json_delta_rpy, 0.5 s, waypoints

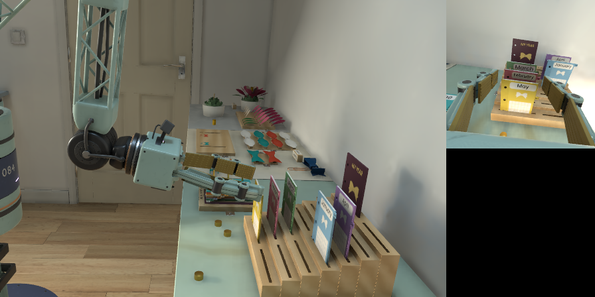R 803 -289 149, 98 4 -22, 4 -100 0, 107. Base. Camera 701 -1068 466, 5 95 -30, 100 -3 6

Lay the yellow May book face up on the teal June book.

{"arm": {"position": {"x": 6.0, "y": 0.2, "z": -8.6}, "rotation": {"roll": -0.1, "pitch": -0.2, "yaw": -0.5}}}
